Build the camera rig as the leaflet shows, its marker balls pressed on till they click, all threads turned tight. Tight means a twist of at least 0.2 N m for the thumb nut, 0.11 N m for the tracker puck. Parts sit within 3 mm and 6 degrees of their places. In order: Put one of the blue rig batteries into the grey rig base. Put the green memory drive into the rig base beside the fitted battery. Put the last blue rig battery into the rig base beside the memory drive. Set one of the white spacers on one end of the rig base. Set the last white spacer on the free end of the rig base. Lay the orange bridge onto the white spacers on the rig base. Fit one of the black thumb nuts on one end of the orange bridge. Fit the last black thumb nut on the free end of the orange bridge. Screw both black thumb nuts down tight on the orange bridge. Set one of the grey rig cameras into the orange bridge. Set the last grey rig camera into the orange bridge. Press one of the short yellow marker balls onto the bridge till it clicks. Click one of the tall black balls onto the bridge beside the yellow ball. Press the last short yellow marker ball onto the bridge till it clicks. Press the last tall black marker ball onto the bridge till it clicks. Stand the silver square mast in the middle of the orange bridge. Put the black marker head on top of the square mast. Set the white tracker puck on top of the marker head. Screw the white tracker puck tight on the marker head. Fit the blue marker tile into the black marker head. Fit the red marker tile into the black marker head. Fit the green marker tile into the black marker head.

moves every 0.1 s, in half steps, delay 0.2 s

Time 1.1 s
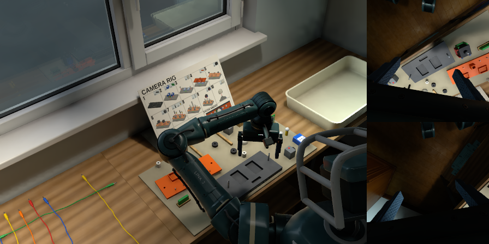C541 R640743457500600500401500515110e701701414 L546742480501600501401500515110e478700451

hold
R500494500 L500494500
R500480500e500482500 L500480500e500482500
R500466500e500464500 L500466500e500464500
R500460500e500456500 L500460500e500456500
R500466500e500464500 L500466500e500464500
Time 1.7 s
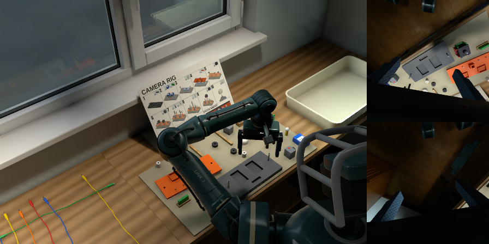C541 R640739457500600500401500515110e701697414 L546738480501600501401501515110e478696451

R500480500e500478500 L500480500e500478500
hold
hold
hold
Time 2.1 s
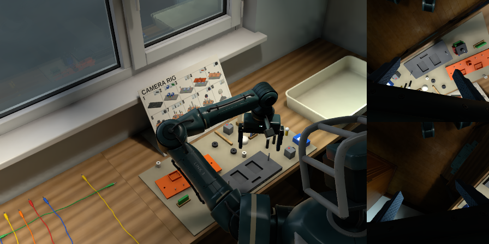C541 R640734457500600500401500515110e701692414 L546733480501600501401500515110e478690451

hold
B500500501
B503498507
B508495517
B513491528
